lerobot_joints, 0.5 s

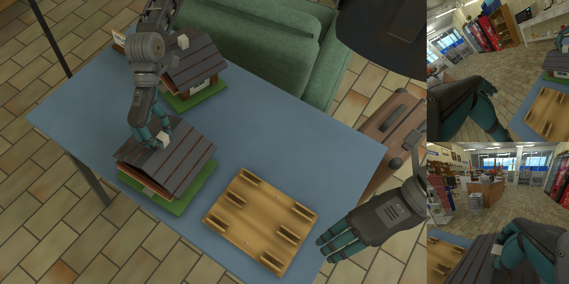R joints 77 80 -82 100 105 -40 20, 572 -356 173, 1 52 -85, 100 2 2, 22, tips 16 28 124, 22 65 125, 4 65 126, -13 58 122. L joints 68 33 -43 104 59 -90 28, 577 103 307, 3 -8 -100, -90 44 -6, 96, tips 15 12 123, 21 -106 124, 4 -106 125, -13 -107 122. Torso joints 328. Base. Camera 878 11 960, -41 -28 -87, -58 82 1
{"right_j1.pos": 77.2, "right_j2.pos": 79.6, "right_j3.pos": -82.4, "right_j4.pos": 99.5, "right_j5.pos": 104.7, "right_j6.pos": -39.8, "right_j7.pos": 20.2, "right_grip.pos": 23, "right_thumb_x.pos": 15.7, "right_thumb_y.pos": 28.1, "right_thumb_z.pos": 124.5, "right_index_x.pos": 21.5, "right_index_y.pos": 64.6, "right_index_z.pos": 125.5, "right_middle_x.pos": 4.4, "right_middle_y.pos": 64.9, "right_middle_z.pos": 125.6, "right_ring_x.pos": -12.5, "right_ring_y.pos": 58.3, "right_ring_z.pos": 121.8, "left_j1.pos": 68.1, "left_j2.pos": 33.1, "left_j3.pos": -43.2, "left_j4.pos": 103.8, "left_j5.pos": 59.3, "left_j6.pos": -89.6, "left_j7.pos": 27.9, "left_grip.pos": 100, "left_thumb_x.pos": 15.0, "left_thumb_y.pos": 12.0, "left_thumb_z.pos": 123.1, "left_index_x.pos": 21.1, "left_index_y.pos": -105.6, "left_index_z.pos": 124.2, "left_middle_x.pos": 4.0, "left_middle_y.pos": -106.2, "left_middle_z.pos": 125.3, "left_ring_x.pos": -12.6, "left_ring_y.pos": -106.9, "left_ring_z.pos": 121.5, "t1.pos": 328.2, "forward.pos": 0.0, "left.pos": 0.0, "turn_left.pos": 0.0}

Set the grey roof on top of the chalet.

{"right_j1.pos": 79.7, "right_j2.pos": 81.2, "right_j3.pos": -79.9, "right_j4.pos": 101.8, "right_j5.pos": 104.0, "right_j6.pos": -44.2, "right_j7.pos": 23.3, "right_grip.pos": 56, "right_thumb_x.pos": 15.7, "right_thumb_y.pos": 12.4, "right_thumb_z.pos": 124.4, "right_index_x.pos": 21.1, "right_index_y.pos": 80.3, "right_index_z.pos": 125.6, "right_middle_x.pos": 4.4, "right_middle_y.pos": 80.6, "right_middle_z.pos": 125.5, "right_ring_x.pos": -12.5, "right_ring_y.pos": 79.4, "right_ring_z.pos": 121.9, "left_j1.pos": 68.1, "left_j2.pos": 33.1, "left_j3.pos": -43.2, "left_j4.pos": 103.9, "left_j5.pos": 59.3, "left_j6.pos": -89.6, "left_j7.pos": 28.0, "left_grip.pos": 100, "left_thumb_x.pos": 15.0, "left_thumb_y.pos": 11.9, "left_thumb_z.pos": 123.1, "left_index_x.pos": 21.1, "left_index_y.pos": -105.6, "left_index_z.pos": 124.3, "left_middle_x.pos": 4.0, "left_middle_y.pos": -106.2, "left_middle_z.pos": 125.3, "left_ring_x.pos": -12.6, "left_ring_y.pos": -106.9, "left_ring_z.pos": 121.5, "t1.pos": 328.2, "forward.pos": -0.2, "left.pos": 0.0, "turn_left.pos": 0.0}
